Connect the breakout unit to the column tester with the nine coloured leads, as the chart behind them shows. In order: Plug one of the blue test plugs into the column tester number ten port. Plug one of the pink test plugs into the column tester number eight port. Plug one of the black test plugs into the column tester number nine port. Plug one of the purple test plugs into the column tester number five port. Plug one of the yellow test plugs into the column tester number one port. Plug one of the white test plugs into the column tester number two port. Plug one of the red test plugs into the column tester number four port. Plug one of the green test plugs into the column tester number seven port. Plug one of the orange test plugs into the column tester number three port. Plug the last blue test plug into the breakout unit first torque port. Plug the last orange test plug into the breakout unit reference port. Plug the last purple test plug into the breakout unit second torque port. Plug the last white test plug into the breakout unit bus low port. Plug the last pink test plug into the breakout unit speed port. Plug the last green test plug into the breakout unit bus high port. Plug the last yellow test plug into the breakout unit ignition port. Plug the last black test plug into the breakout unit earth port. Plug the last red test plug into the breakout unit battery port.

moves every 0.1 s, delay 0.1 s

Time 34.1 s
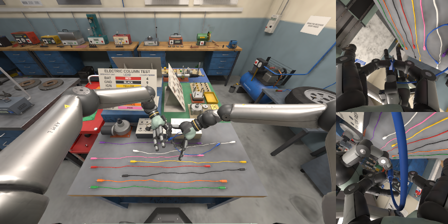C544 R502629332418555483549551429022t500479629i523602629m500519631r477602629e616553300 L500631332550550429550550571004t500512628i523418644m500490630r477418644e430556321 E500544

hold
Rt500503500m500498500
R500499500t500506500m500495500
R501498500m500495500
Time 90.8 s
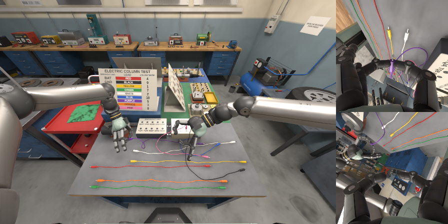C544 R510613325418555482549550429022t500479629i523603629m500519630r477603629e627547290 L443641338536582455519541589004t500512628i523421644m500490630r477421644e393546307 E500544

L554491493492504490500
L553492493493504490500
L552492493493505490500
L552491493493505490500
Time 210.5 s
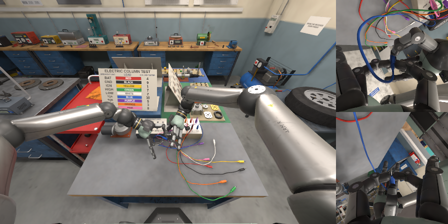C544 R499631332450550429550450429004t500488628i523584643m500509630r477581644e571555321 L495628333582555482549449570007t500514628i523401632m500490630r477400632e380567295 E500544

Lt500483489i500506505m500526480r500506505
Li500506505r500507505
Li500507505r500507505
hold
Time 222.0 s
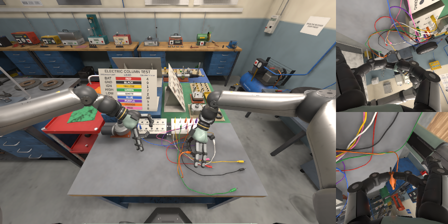C544 R526639319462575445536458417004t500488628i523578645m500509630r477582643e606551308 L478615337572569495537468587022t500521629i523398629m500481630r477397629e372555288 E500544

R456489521489499511500r500496502 L515486474507514489500
R456490520490499511500 L516490477506513490500
R459491519491499510500 L517498484505511491500
R467492516492499508500 L517510494504508494500
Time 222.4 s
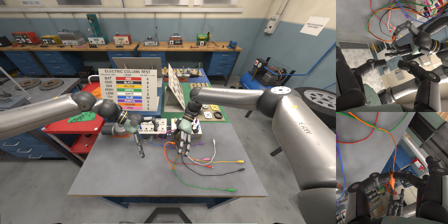C544 R507634328453558433546451426004t500488628i523578645m500509630r477579645e585555318 L485611327580558486547453575022t500521629i523398629m500481630r477397629e370558285 E500544

R479494510495499506500 L515523505502504497500
R490496504498500503500 L515530511
R498498500 L515530513
L513525510500500500500
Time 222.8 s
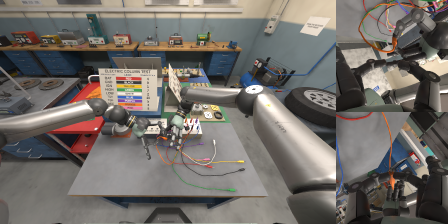C544 R498632332450550429550450429004t500488628i523578645m500509630r477579645e570555321 L491621330582555482549449571022t500521629i523398629m500481630r477397629e376563290 E500544

L509518506
L504510503
L501503501
hold
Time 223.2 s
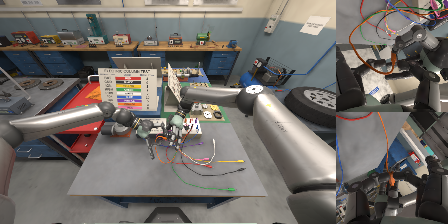C544 R498632332450550429550450429004t500488628i523578645m500509630r477579645e570555321 L494628333582554482549449571022t500521629i523398629m500481630r477397629e380567295 E500544

L501499499
hold
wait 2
R502500497 L502499499
hold
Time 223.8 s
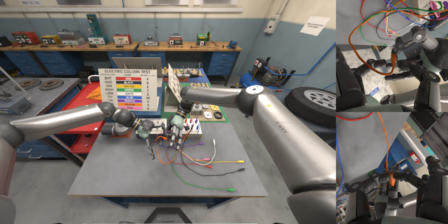C544 R498632332450550429550450429004t500488628i523578645m500509630r477579645e570555321 L494628333582555482549449571022t500521629i523398629m500481630r477397629e380567295 E500544

hold
hold
R501499498 L501500499t500498500m500502500
L501500500t500495500m500505500
hold
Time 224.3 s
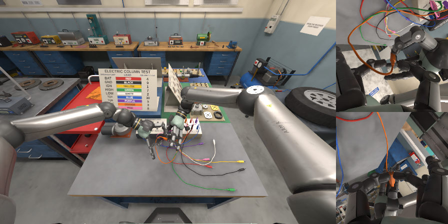C544 R499632332450550429550450429004t500488628i523578645m500509630r477579645e570556321 L494628333582555482549449571021t500520629i523398629m500481631r477397629e380567295 E500544

Lt500496500m500505500
Lt500497500m500505500
Lt500497500m500505500
Lt500497500m500505500
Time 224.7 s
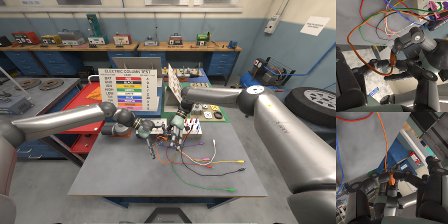C544 R499632332450550429550450429004t500488628i523578645m500509630r477579645e570556321 L494628333582555482549449571012t500516629i523398629m500487631r477397629e380567295 E500544

Lt500496500m500505500
Lt500496500m500501500
Lt500497498m500506497
Lt500490493i500503502m500517489r500503503
Lt500484488i500506505m500526480r500506505
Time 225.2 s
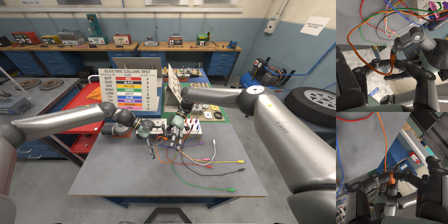C544 R499632332450550429550450429004t500488628i523578645m500509630r477579645e570556321 L494628333582555482549449571006t500513630i523398629m500490632r477398629e380567295 E500544

Lt500482486i500506505m500529476r500506505
Li500506505r500506505
Rt500512492m500479486r500499500 Lt500482486i500506505r500506505
Rt500504498m500492496r500499500 Li500507505r500506505
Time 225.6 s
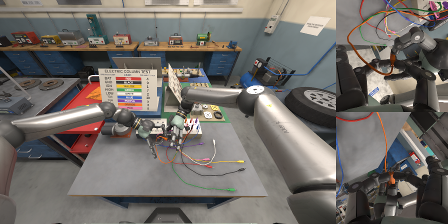C544 R499632332450550429550450429004t500488628i523578645m500509630r477578645e570556321 L494628333582555482549449571005t500513630i523405635m500490632r477404635e380567295 E500544

Rt500499500m500499500r500501500 Li500507505r500506504
Rm500501500r500501500
R501499498499500500500t500499500
Rm500500499
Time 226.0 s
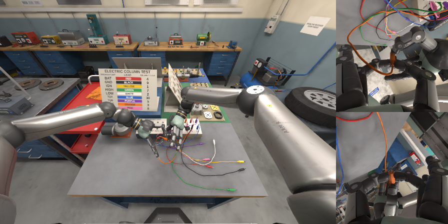C544 R499632332450550429550450429007t500486628i523578645m500511631r477579645e570556321 L494628333582555482549449571005t500513630i523412640m500490631r477414642e380567295 E500544

R501500499t500497499m500502499
R507501501t500493500i500508496m500508500r500508496
R515503504501500500500t500489501i500514492m500513500r500513492 L500499499
R526506508503501498500t500488501i500517490m500513500r500517489 L499500501499498501500
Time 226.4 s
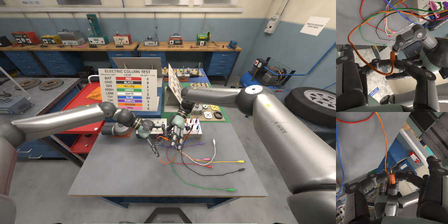C544 R501633333450550429550449430016t500482628i523582643m500516630r477583643e570555321 L494628333582555482549449571005t500513630i523412641m500490632r477415643e380567295 E500544

R533507509505502495500t500488500i500513491m500511500r500515489 L498500505498495503500
R535506505508504491500t500488502i500511492m500510501r500511492 L495500509496492507500
R532504499511504488500t500488507i500507494m500511505r500507495 L492499513495489509500
R531502497512505486500t500488512i500505496m500511510 L490500516494487511500e503490505
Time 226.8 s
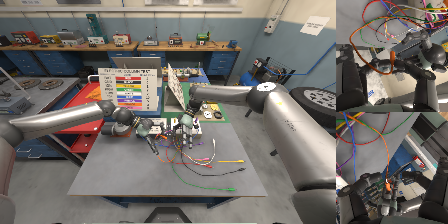C544 R514636336453561436541451423044t500468629i523599632m500530631r477600631e577552320 L492628336579559487546456577005t500513630i523412641m500490632r477415643e380566295 E500544

R529501497513505486500t500488514m500511513r500501499 L489500517493486511500e504489506
R530502497513505486500t500488510i500503497m500509510r500501499 L489500518493485511500e506488509
R529502498513505486500t500488505i500501498m500510506 L489501518493486512500e508490508
R528502498512505486500t500489502i500501499m500511503 L489501518493486512500
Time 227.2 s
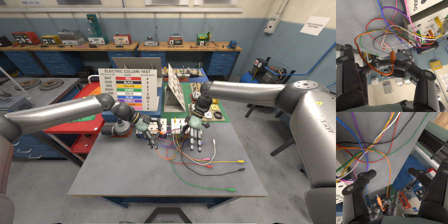C544 R527637336463580453526460412073t500453644i523602630m500544645r477601631e594548315 L487629345571571496534471590005t500513630i523412641m500490632r477415643e380562297 E500544

R528502498513505486500i500503497 L489501518493486511500
R529503497513505486500t500497500r500502498 L489500517494486511500
R529503497513504486500i500503497 L490500518493486512500
R529505498513505486500i500503497 L489500518493486512500
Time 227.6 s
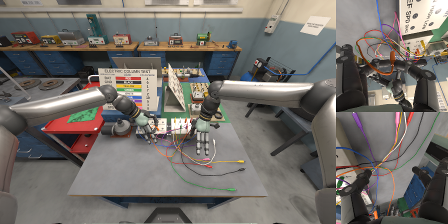C544 R539639336478593472512474404092t500444645i523601631m500553647r477601631e604543309 L481629353558581502518485597005t500513630i523412641m500490632r477415643e384558300 E500544

R528507499512505487500 L489501518493486511500
R525515501511504488500 L489501518493485512500
R520523504509503489500 L489502518493486512500
R512532507506502493500e491511508 L490501519494486511500
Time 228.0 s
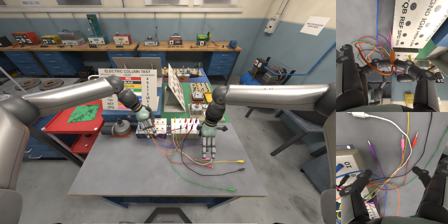C544 R551645337495599489502489401091t500445645i523600631m500554647r477601631e609542306 L476630362543590504497497600005t500513630i523412641m500490632r477415643e392554307 E500544

R504537509r500503497 L490503519494486511500
R501530507 L490509516494488510500
R500520504 L492516512495490509500
R499510501 L495524507497493506500
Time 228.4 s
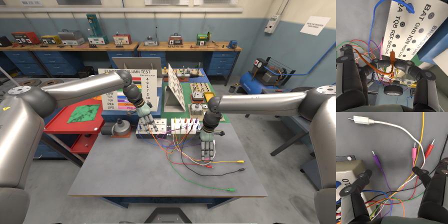C544 R553658340499600492501492400091t500445645i523600631m500554647r477601631e606548308 L472633369530595502480504598005t500513630i523412641m500490632r477415643e402551312 E500544

L498528502
L499526499
L499520498
L499510499
